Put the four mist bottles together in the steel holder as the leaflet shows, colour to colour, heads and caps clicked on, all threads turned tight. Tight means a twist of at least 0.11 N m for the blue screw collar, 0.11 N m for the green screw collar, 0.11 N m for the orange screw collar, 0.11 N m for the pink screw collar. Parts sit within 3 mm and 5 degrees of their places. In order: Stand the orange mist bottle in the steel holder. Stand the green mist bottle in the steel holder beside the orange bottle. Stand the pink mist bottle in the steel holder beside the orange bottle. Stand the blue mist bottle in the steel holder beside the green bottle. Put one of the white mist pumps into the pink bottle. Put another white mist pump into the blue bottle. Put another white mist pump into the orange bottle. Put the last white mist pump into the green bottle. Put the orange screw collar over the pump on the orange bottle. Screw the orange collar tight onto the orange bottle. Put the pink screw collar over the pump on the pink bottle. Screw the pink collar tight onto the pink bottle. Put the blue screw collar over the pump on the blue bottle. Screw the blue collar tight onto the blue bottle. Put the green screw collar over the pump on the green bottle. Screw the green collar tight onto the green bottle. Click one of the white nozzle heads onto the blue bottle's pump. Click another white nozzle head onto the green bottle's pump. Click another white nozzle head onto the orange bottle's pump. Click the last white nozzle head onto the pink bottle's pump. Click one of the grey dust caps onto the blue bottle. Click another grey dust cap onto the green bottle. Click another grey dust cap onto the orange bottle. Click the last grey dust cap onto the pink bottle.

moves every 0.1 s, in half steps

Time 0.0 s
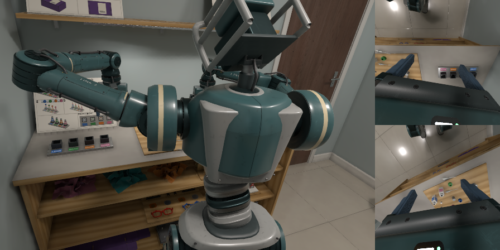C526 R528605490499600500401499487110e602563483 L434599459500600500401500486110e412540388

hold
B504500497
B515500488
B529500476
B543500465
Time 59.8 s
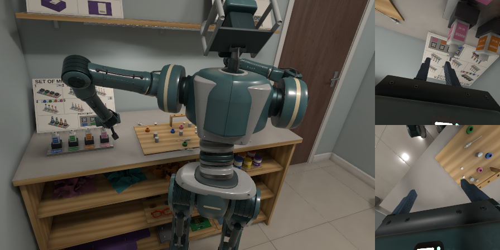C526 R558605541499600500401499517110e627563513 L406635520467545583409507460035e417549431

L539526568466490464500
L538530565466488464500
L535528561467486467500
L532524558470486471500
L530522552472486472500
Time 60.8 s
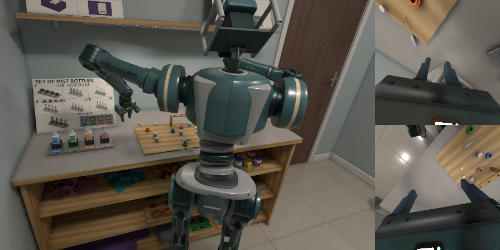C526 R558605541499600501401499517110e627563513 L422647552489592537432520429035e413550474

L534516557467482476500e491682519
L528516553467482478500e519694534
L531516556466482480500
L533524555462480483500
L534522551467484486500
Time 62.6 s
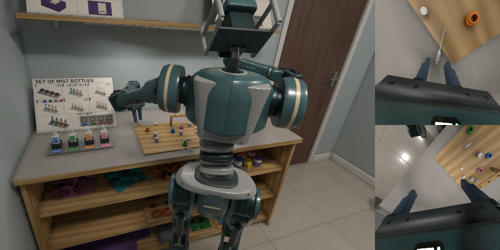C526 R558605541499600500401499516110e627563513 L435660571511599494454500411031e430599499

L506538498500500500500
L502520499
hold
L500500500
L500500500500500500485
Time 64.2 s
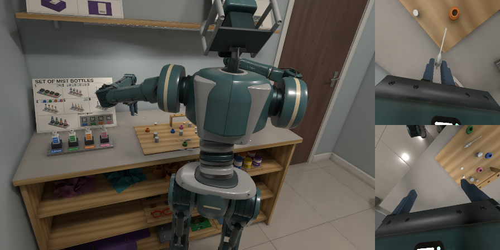C526 R558605541499600500401499516110e627563513 L429645565508599507444511418017e420591489

L436456438522520506500
L446466444520520505500e465318437
L451472449518518504500e494322460
L437470442520516505500e512346453
L421464428525518510500e520374435
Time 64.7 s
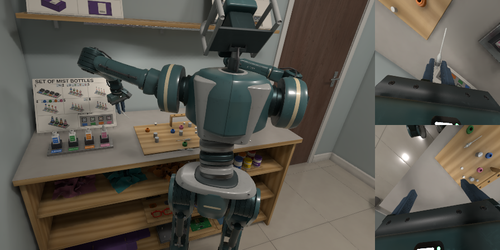C526 R558605541499600500401499517110e627563513 L413636549504597525430521432017e413549471

L410458418530520513500
L408456417531522515500
L407458415527524516500
L408458417525522518500
L408458417528522520500
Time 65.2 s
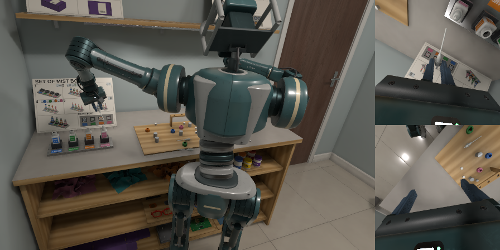C526 R558605541499600500401499516110e627563513 L389624527498587550415525453017e417537444

L410458416528522520500
L412456416526522520500
L410456416526520522500
L410456416527518524500
L409456414528518526500e519580447
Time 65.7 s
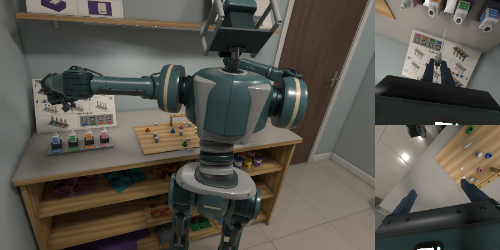C526 R558605541499600500401499516110e627563513 L366613504493571570404516475017e423555417

L414466417525516524500e511576470
L420484426525514522500e504568491
L438514444520512522500e497570505
L465544470517508518500e500570506
L485556490511506511500
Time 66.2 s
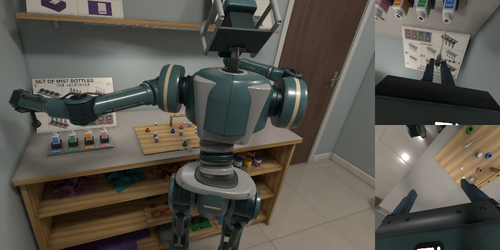C526 R558605541499600500401499516110e627563513 L351616489490555583401502488017e425575414

L495550497504502507500
L498534501
L500520500
hold
hold
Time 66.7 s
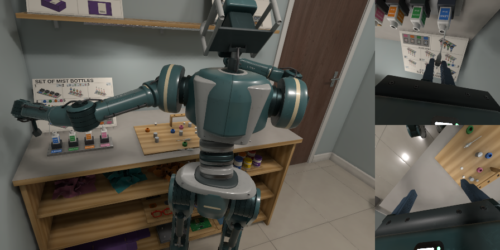C526 R558605541499600500401499517110e627563513 L350622489490554583401499488017e425581415

L500500500
hold
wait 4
L501496502511500501500
L501494504523500502500
L501494504533500501500
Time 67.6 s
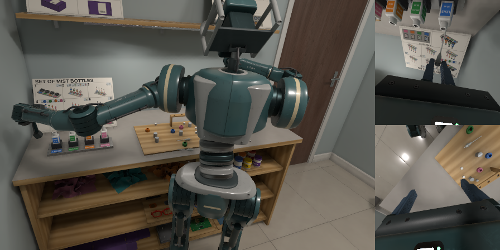C526 R558605541499600500401499516110e627563513 L351622489489545589401500488017e426585415

L501494504538500502500
L501496504538500504500
L501498502538500504500e517570526
L501502502532500504500
L501506502523500502500
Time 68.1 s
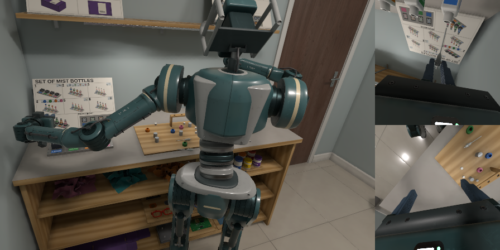C526 R558605541499600500401499516110e627563513 L351621491488514598401500488017e430601420

L501510502513500501500
L500510500506500500500
L499510502
L498510507
L498510509
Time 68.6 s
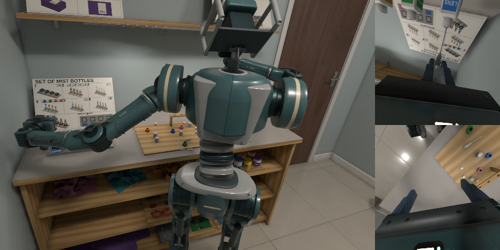C526 R558605541499600500401499517110e627563513 L351624491488509599401500488017e430605424

L498510507
L499508504
L501508502
hold
hold
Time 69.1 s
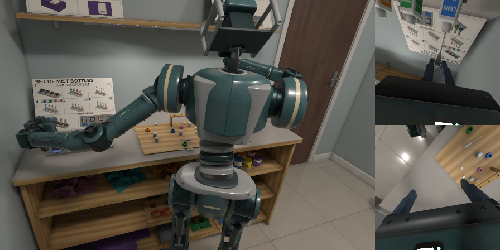C526 R558605541499600500401499516110e627563513 L351626492488510599401500488017e430606425

hold
L499514498
L499528498
L499540498
L499546498
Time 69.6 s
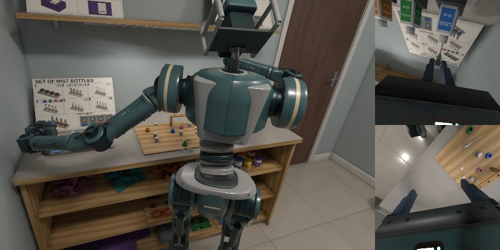C526 R558605541499600500401499516110e627563513 L351632492488509599401500488017e429607428

L499544498
L500538500
L500530500500498500500
L500522500
L500512500
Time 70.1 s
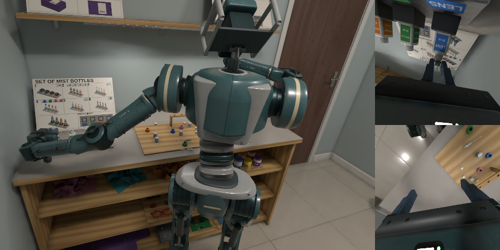C526 R558605541499600500401499516110e627563513 L351640492488509599401500488017e428610433

L500506500
hold
L498502501
hold
hold
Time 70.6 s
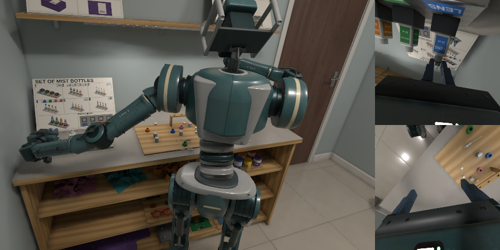C526 R558605541499600500401499516110e627563513 L351641492488509599401500488017e428610434

hold
L500502500500500500514
hold
hold
hold
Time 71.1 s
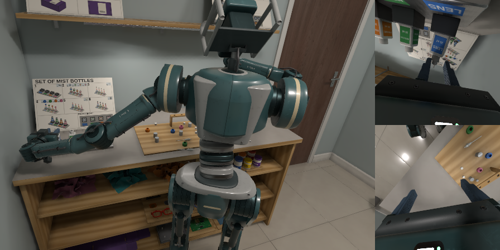C526 R558605541499600500401499516110e627563513 L351641492488509599401500488031e428610434

L499492498498500501504
L499468498
L500438500
L502414499
L502402499
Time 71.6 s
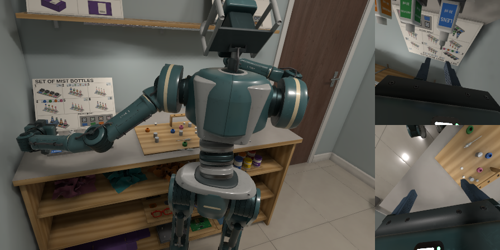C526 R558605541499600500401499517110e627563513 L351627492488510599401500488035e430608427

L502398499e503468458
L501400502e497460464
L501412502
L502424501e496480485
L502440499e497492495
